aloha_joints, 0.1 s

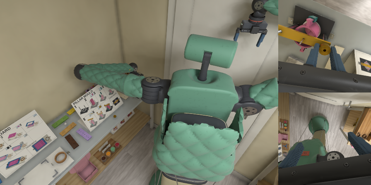R joints 10 132 37 135 151 -87 54, 347 -235 782, 0 0 -100, 0 -100 0, 110. L joints 76 76 -103 111 -104 67 109, 617 505 144, 0 0 -100, -95 33 0, 27. Torso joints 878. Base. Camera -651 135 1289, 70 18 -69, 21 -98 -4
[1.329, 1.323, -1.796, 1.937, -1.809, 1.161, 1.910, 0.25, 0.182, 2.296, 0.641, 2.355, 2.636, -1.522, 0.945, 1.00, 0.878, 0.000, 0.000, 0.000]

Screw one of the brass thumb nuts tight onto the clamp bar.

[1.326, 1.322, -1.795, 1.936, -1.808, 1.160, 1.676, 0.00, 0.182, 2.296, 0.641, 2.355, 2.636, -1.522, 0.945, 1.00, 0.878, 0.000, 0.000, 0.000]
